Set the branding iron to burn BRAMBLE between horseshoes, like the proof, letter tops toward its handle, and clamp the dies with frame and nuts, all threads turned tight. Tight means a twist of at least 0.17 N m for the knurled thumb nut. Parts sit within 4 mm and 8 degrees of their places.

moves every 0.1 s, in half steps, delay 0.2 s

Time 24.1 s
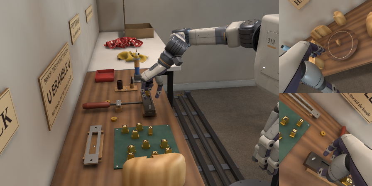C525 R507612481500600500401500487019t515523624i515570625m507544574r490541566l478539559e549572568 L558569336500600500596500529096t515512623i521394624m504394625r487393622l472396602e644571323

R517500385
R516500387500496500500
R519500386500494500500
R519500386499494502500
R517506390499494502500
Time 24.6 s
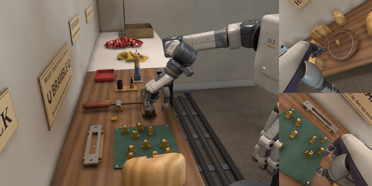C525 R511612453500600501401500483019t515523624i515570625m507544574r490541566l478539559e535576542 L558569336500600500596500529096t515512623i521394624m504394625r487393622l472396602e644571323

R515516398498494499500
R511526419
R508534448
R505532476
Re504516496
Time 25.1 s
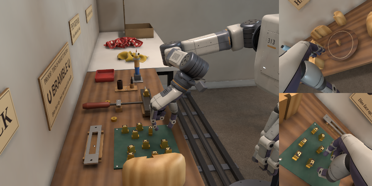C525 R514616429500600500402500479019t515523624i515570625m507544574r490541566l478539559e531577518 L558569335500600500596500529096t515512623i521394624m504394625r487393622l472396602e644571323

R500504500499498502500
hold
hold
R500520500
R500538500
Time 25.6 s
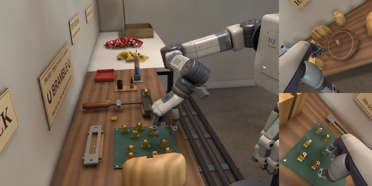C525 R515619427500600500402500478019t515523624i515570625m507544574r490541566l478539559e532580515 L558569336500600500596500529096t515512623i521394624m504394625r487393622l472396602e645570323

R499544502
R499538502
R499524502
hold
R500500500
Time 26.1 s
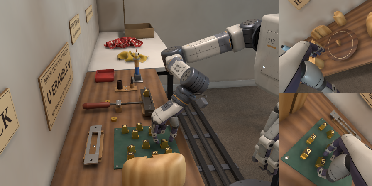C525 R515627427500600500402500478019t515523624i515570625m507544574r490541566l478539559e533583516 L558569336500600500596500529096t515512623i521394624m504394625r487393622l472396602e645570323

Rt500504500i500495500
hold
Rt500504500i500495500
Rt500504500i500495500
Ri500495500
Rt500503500i500494500
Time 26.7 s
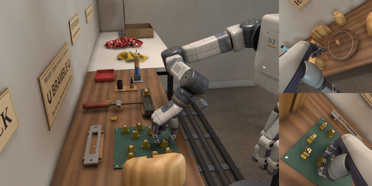C525 R515628427500600500402500478013t515527624i515566626m507544574r490541566l478539559e533584516 L558569335500600500596500529096t515512623i521394624m504394625r487393622l472396602e645570323

Rt500504500i500496500
Rt500502500i500496499
Rt501508498i502492497m500500498r500500498l501500499
Rt501513496i502487495m500500497r500500497l501500497
R500496500t501514495i502486495
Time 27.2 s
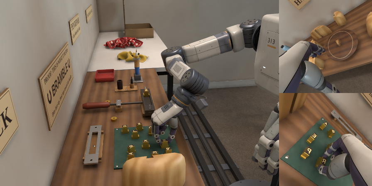C525 R515627427500600500402500478008t515529625i515561626m507544574r490541566l478539559e533584516 L558569336500600500596500529096t515512623i521394624m504394625r487393622l472396602e645570323

R500480500t501515495i502486495m500500497r500500497
R499456502m500500497r500500497l501500498
R497434510t501514496m500500497l501501498
R496422525501502498500m500500497r500500497l500500498e492468516
R491434558m500500497l500500498
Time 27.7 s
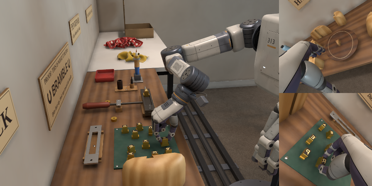C525 R515624427500600500402500478007t515530624i516560625m507544570r490540562l479539556e532582516 L558569335500600500596500529096t515512623i521394624m504394625r487393622l472396602e645570323

R484458590502504496500m500500497r500501497l500500498
R481480611500504496500
R481492615501506494500m500500497l500501498
R482500616501506494500r499501498
R481500615503506495500
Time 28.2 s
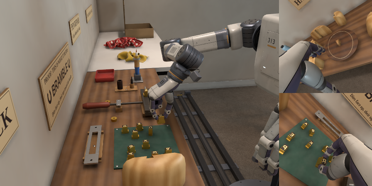C525 R512610443502600500402502481007t515530624i516560625m507544565r490541558l479540553e532576531 L558569335500600500596500529096t515512623i521394624m504394625r487393622l472396602e645570323

R481500615501506494500
R481500615501506494500
R481500618500506496500
R482500616502506496500
R481500615503506495500
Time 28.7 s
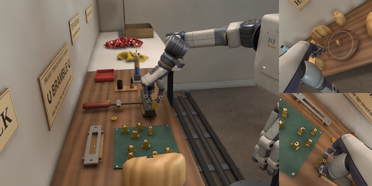C525 R507610472507600501401507486007t515530624i516560625m507544563r490542556l478541551e542573557 L558569335500600500596500529096t515512623i521394624m504394625r487393622l472396602e645570323

R481500611501504494500
R482508607501504494500
R485516598502506496500
R488524570501504498500
R494530539
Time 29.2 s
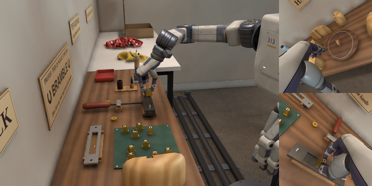C525 R503611500511599501401511490007t515530624i516560625m507544563r490542556l478541551e557568578 L558569335500600500596500529096t515512623i521394624m504394625r487393622l472396602e645570323

R496522516
hold
hold
hold
R500502500
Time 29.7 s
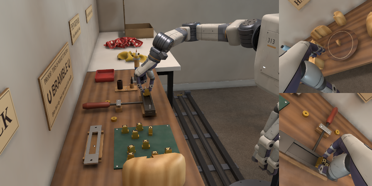C525 R501616510512599501401512492007t515530624i516560625m507544563r490542556l478541551e564568583 L558569335500600500596500529096t515512623i521394624m504394625r487393622l472396602e645570323

R498506499
R497510501
R497510501t502514496m500501499r500501499l500501500
R496506503
R496504503
R496504503
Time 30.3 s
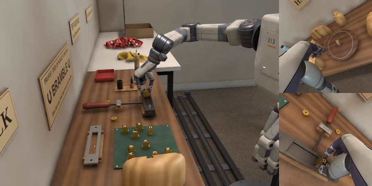C525 R501618510512599501401512492007t515530624i516560625m507545563r490542556l478541551e564568583 L558569336500600500596500529096t515512623i521394624m504394625r487393622l472396602e645570323

R501504503500500504500
R503506504499500511500
R505508503498500517500
R507508504498500517500
R506506501498500513500
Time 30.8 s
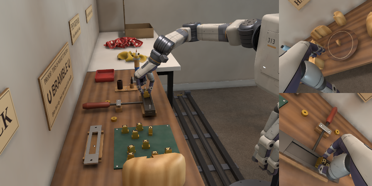C525 R501619511508600501401508492007t515530624i516560625m507545562r490543556l478542551e565568584 L558569335500600500596500529096t515512623i521394624m504394625r487393622l472396602e645570323

R502504501499500506500
R500500500
hold
hold
Rt501510498i501491498
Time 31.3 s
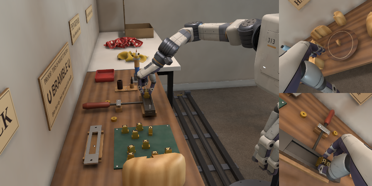C525 R501620511500600500400500492007t515530624i516560625m507545562r490543556l478542551e568568586 L558569335500600500596500529096t515512623i521394624m504394625r487393622l472396602e645570323

Rt500502500i500498500
Rt500498500i500501500
Rt500496500i500503500
Rt500494499i500508499m500500501r500500501l500500501
Rt500494500i499509500m500499505r500500503l501498503
Rt500497500i500506500m500499504r500499504l500499503
Ri500502500m500498507r500498507l501498505
R500494500t500501500m499499507r500499504
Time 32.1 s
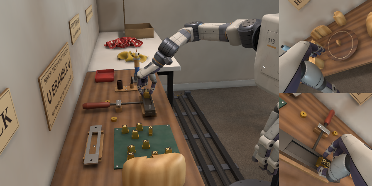C525 R501620511500600500400500492017t515524624i515567625m507545564r490542557l478541552e568568586 L558569336500600500596500529096t515512623i521394624m504394625r487393622l472396602e645570323

R500476500m499500506r500501504l500500503
R499460488r500500502l500500502
R494460454m500500502r500500502
R488472420500502500500l501500501
R483486395m500500501r500499501l501500501
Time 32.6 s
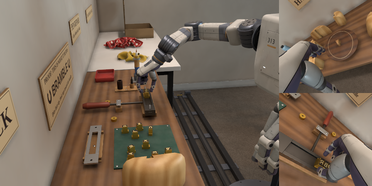C525 R501616511500600500400500492018t515524624i515570625m506543573r490542564l478540558e567567586 L558569336500600500596500529096t515512623i521394624m504394625r487393622l472396602e645570323

R483496386r500499501
R484500385500502500500
R484500385500504500500r500500501
R484500385
R482500384500502500500
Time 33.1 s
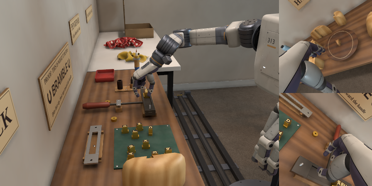C525 R498612487500600500400500493018t515524624i515570625m506543574r490540566l479539559e549574568 L558569336500600500596500529096t515512623i521394624m504394625r487393622l472396602e645570323

R484500385500502500500
R484498385
R484500385499504502500
R484500385
R484500385
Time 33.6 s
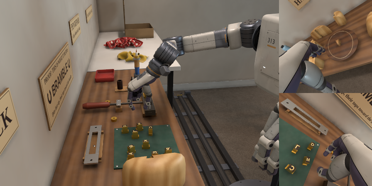C525 R494612458501600500400501495018t515524624i515570625m506543574r490540566l479539559e535577541 L558569336500600500596500529096t515512623i521394624m504394625r487393622l472396602e645570323

R484500385500502500500
R484500385
R485502387500502500500
R485512396499502502500
R486524412499502502500
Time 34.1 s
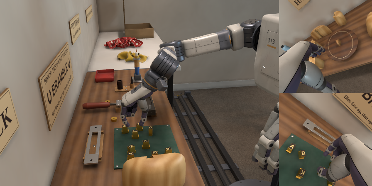C525 R489612429501600500400501498018t515524624i515570625m506543574r490540566l479539559e531575511 L558569336500600500596500529096t515512623i521394624m504394625r487393622l472396602e645570323

R491534442499502502500
R495534470
R497522492
hold
hold
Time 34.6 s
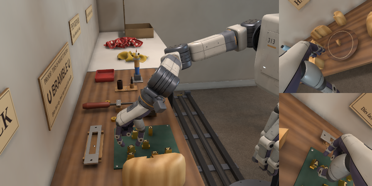C525 R487618411500600500400500499018t515524624i515570625m506543574r490540566l479539559e534575492 L558569335500600500596500529096t515512623i521394624m504394625r487393622l472396602e645570323

hold
R502520501
R502538501
R502546501
R500538500
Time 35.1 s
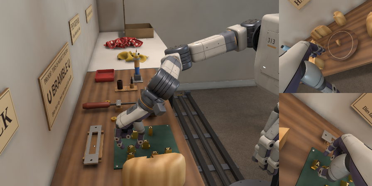C525 R487620410500600500400500499018t515524624i515570625m506543574r490540566l479539559e534575491 L558569335500600500596500529096t515512623i521394624m504394625r487393622l472396602e645570323

R502524501
hold
hold
Rt500504500i500496500
hold
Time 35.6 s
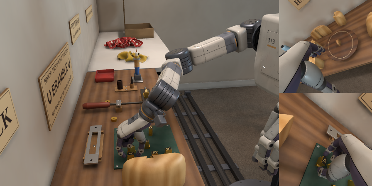C525 R487628411500600500400500499018t515524624i515570625m506543574r490540566l479539559e535579492 L558569335500600500596500529096t515512623i521394624m504394625r487393622l472396602e645570323

Rt500504500i500496500
Rt500504500i500495500
hold
Rt500503500i500495500
Rt500503500i500495500
